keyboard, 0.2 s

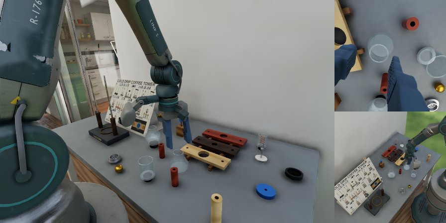R -9 313 526, -1 100 0, -94 -1 -33, 55. Base. Camera 423, -3 34 94, 100 7 0

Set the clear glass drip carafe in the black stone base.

> f1 s1
